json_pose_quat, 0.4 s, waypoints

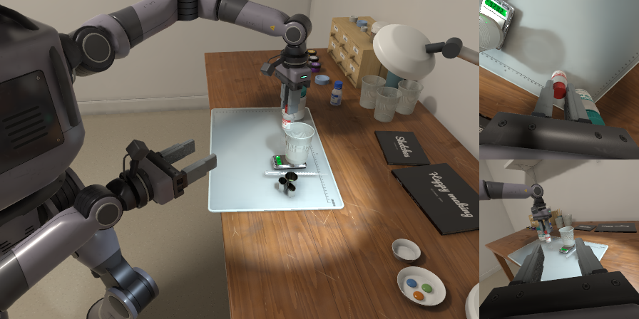R 350 262 159, 14 99 1, 99 -14 -1, 56. L 310 651 81, -1 1 -100, -91 42 1, 22. Camera 791 -167 606, -50 63 -60, 78 62 0
{"right": {"position": [0.350, 0.262, 0.159], "rotation": [0.468, -0.534, -0.459, -0.534], "gripper": 0.056}, "left": {"position": [0.310, 0.651, 0.081], "rotation": [0.003, 0.539, -0.843, -0.006], "gripper": 0.022}}

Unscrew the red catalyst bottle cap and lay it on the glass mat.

{"left": {"position": [0.313, 0.646, 0.166], "rotation": [0.005, 0.431, -0.902, -0.004], "gripper": 0.000}}
